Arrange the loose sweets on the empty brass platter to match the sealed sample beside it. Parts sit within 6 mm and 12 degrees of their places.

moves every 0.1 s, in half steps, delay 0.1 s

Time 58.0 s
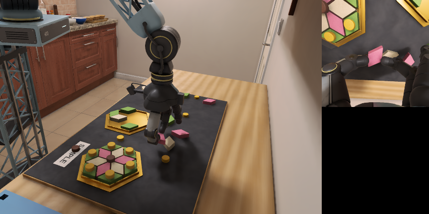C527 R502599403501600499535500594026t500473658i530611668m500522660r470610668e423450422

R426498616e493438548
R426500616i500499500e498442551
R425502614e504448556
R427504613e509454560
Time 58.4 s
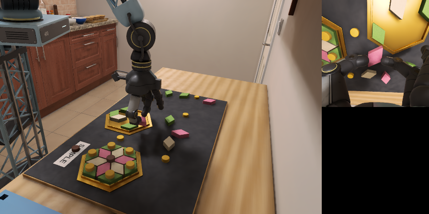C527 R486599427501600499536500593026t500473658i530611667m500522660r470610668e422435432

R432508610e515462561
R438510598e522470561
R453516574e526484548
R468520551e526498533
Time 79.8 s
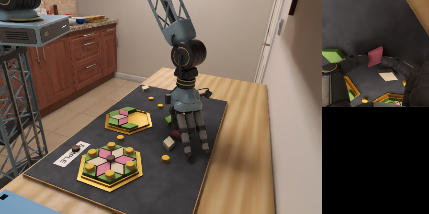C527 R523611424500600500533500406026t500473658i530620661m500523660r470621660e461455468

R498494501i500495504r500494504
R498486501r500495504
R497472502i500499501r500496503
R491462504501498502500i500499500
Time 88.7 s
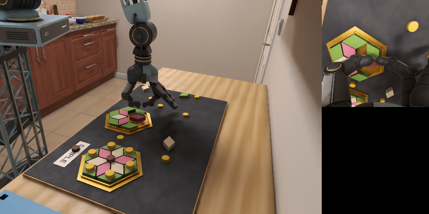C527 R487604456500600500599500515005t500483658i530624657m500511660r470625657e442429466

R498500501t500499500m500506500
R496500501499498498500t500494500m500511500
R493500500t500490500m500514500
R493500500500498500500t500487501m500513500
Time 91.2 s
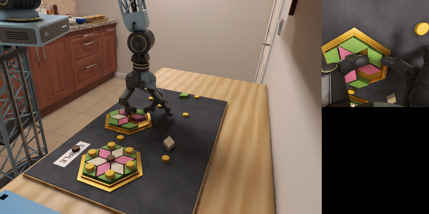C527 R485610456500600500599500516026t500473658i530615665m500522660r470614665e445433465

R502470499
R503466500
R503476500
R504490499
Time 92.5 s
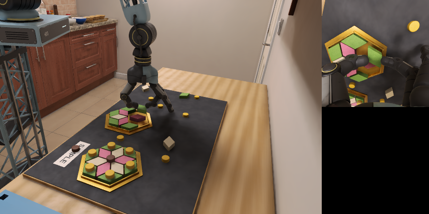C527 R487605456500600500599500515026t500473658i530611667m500522660r470610667e443430466

R500518497
R502516499t500502499m500498500
R502512499t500501500m500499500
R502506499t500499500m500501500
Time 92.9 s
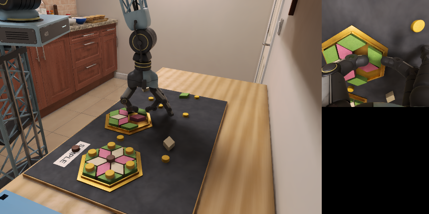C527 R487609455500600500599500515026t500473658i530611667m500522660r470610667e445433465

R502502499
Rt500498500m500502500
Rt500497500i500504497m500504500r500505497
Ri500509494m500504500r500509494
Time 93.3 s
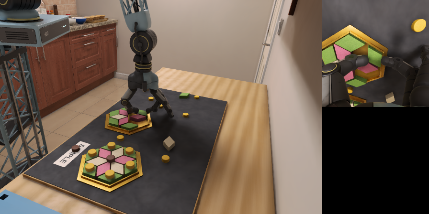C527 R488610455500600500599500515027t500473658i530611667m500523660r470610667e446434465

Ri500511492r500510493
Ri500509493r500509493
R500498500i500505496r500506495
R500488500i500503497r500504496
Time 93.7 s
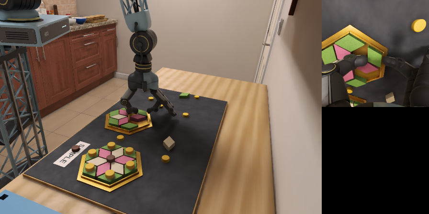C527 R487610455500600500599500515033t500471658i530621660m500527660r470620661e446434465

R502478503498502501500i500503497
R515470517500506500500r500502499
R530470535500510500500
R553474558500518500500
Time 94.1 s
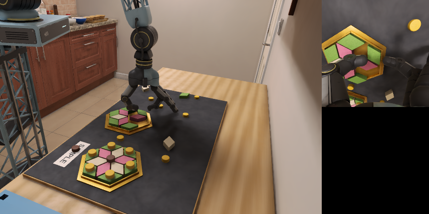C527 R489606456500600500599500514034t500470658i530624657m500527660r470624657e444431467

R571480577500524500500
R581484590500528500500
R581490590500528500500
R579492588500528500500
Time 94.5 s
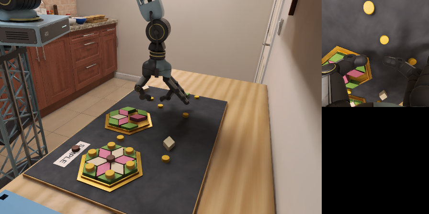C527 R502602471500600500600500498034t500470658i530625657m500527660r470625657e449430480

R581496590500528500500
R581500590500528500500
R580504588499528498500
R575508582499526498500
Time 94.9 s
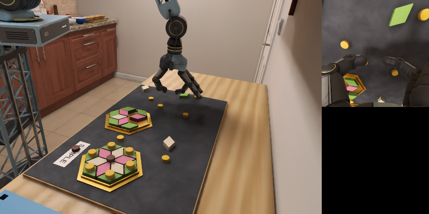C527 R518601489499600500597501477034t500470658i530625657m500527660r470625657e456435497

R567512575499524498500
R551518557502518499500
R536520538500512497500
R516514518
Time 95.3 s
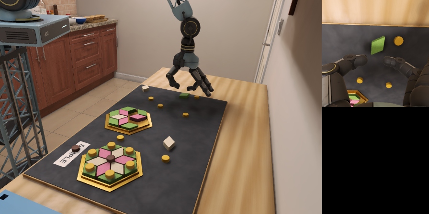C527 R532603505499600500592501461034t500470658i530625657m500527660r470625657e462443510

R505506506
hold
hold
hold
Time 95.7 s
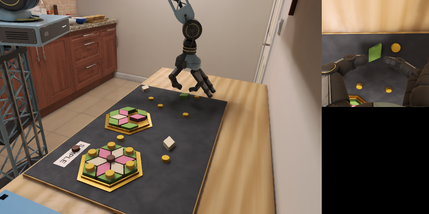C527 R534605507500600500591500458034t500470658i530625657m500527660r470625657e464445512

hold
R500514500
R500526500501502502500
R500530500
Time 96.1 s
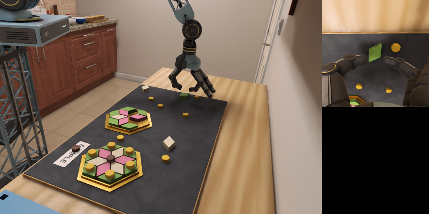C527 R534606507500600500591499458034t500470658i530625657m500527660r470625657e464445512

R500520500500500500500t500502500m500498500
R497512500t500505500m500495500
R500506500t500505500
R500504500t500504500m500495500
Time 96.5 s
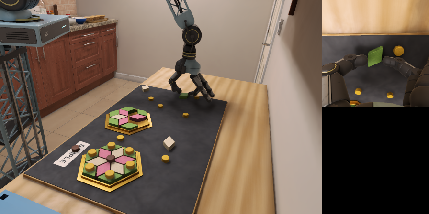C527 R534611507500600500591500458031t500471658i530625657m500526660r470625657e466449511

Rt500503500m500495500
Rt500500499i500499501m500498499r500499501
Ri500494505m500497499r500496504
Ri500493506m500497498r500494505
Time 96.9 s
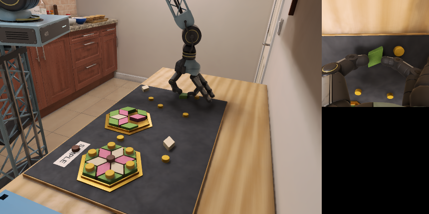C527 R534611507500600500591500458026t500474658i530624657m500523660r470624657e466449511

Ri500492506m500498499r500494505
Ri500492506r500496503
R500494500t500502500i500493505m500497500
R499486498
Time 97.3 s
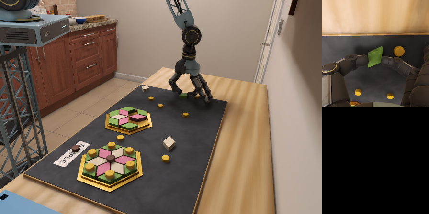C527 R534611507500600500591500458026t500473657i530615665m500522659r470614666e466449511

R496472495i500497502r500503498
R495464489500498500500t500503499m500497499
R485462476500494500500e479466475
R473466460500490500500i500499501
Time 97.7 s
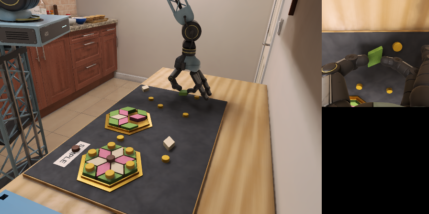C527 R533605506500600500591500459025t500473658i530611667m500522660r470615666e464445511

R452472428500482500500
R435478399500476500500
R423486385501472502500
R422490384501472502500
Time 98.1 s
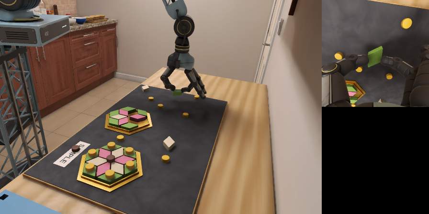C527 R523600489501600499596499472025t500473658i530611668m500522660r470616665e458437500

R423492385501472502500
R423496385501472502500
R422500384501472502500
R423504385498472501500
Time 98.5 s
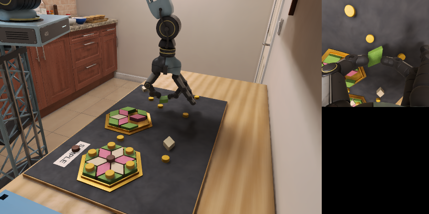C527 R507599466500600500600500493025t500473658i530611668m500522660r470616665e450431480

R428508392498474501500
R436510403500476500500
R449518423501482502500
R465522449498488501500
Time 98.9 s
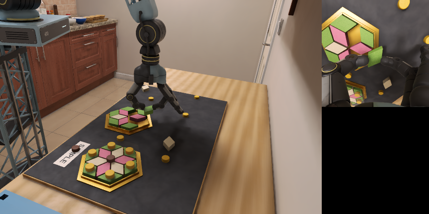C527 R492601444500600500599500512025t500473658i530611668m500522660r470616665e441430462

R485516476498494501500
hold
hold
hold
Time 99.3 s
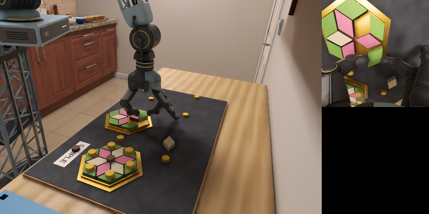C527 R489603439500600500599500516025t500473658i530610668m500522660r470616665e439432457

R501508502
R500516500
R500520500
R500520503
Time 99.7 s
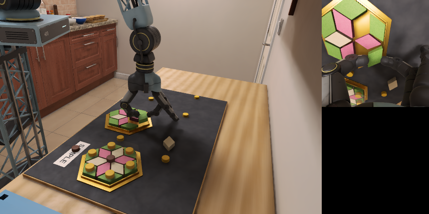C527 R489606439500600500599500515025t500473658i530610668m500522660r470616665e440433456

R501518504
R501516504t500502499
R501512502t500501500m500499500r500501500
R501506502t500499500m500501500
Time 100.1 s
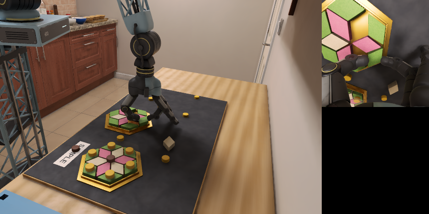C527 R490609440499600500599501515025t500473658i530610668m500522660r470616665e443436456

hold
Rt500498500m500502500
Rt500497500i500504497m500504500r500502498
R500500500i500509494m500505500r500505496
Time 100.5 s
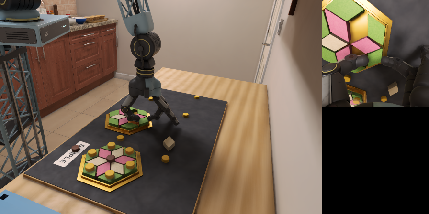C527 R490610440500600500599500515028t500472658i530611668m500523660r470616664e443436456

Ri500511492r500507495
Ri500509492r500507495
R500498500i500506495
R500490500r500502498
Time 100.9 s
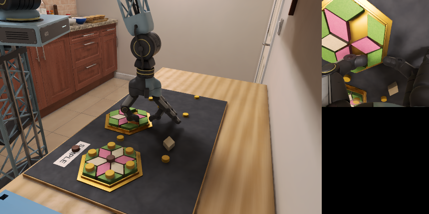C527 R490610440500600500599500515034t500470658i530621660m500527661r470623659e443436456

R502480496i500505496
R515472479502494499500i500503497
R531472458502486499500
R554478425500478500500i500502498
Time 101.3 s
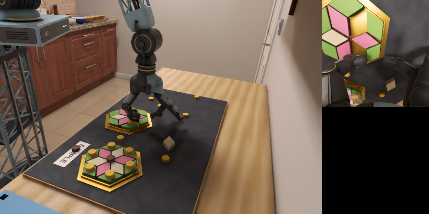C527 R492605437500600500598500518035t500470658i530623659m500528661r470624657e441434455

R573486404500472500500
R580494396500470500500
R571500404500472500500
R554508428499478498500
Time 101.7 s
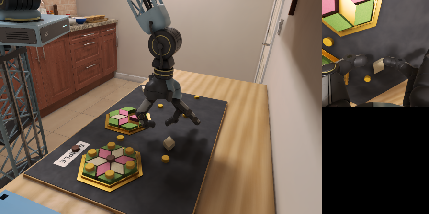C527 R506603418499600500593500537035t500470658i530623659m500528661r470625657e439441444

R537514453499486498500
R518512477499494498500
R506504491499498498500
hold
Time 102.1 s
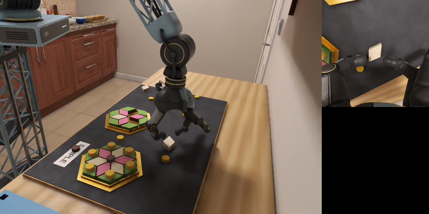C527 R513605409500600500589500545035t500470658i530623659m500528661r470625657e441450438

hold
R500516503
R500528503
R500530503
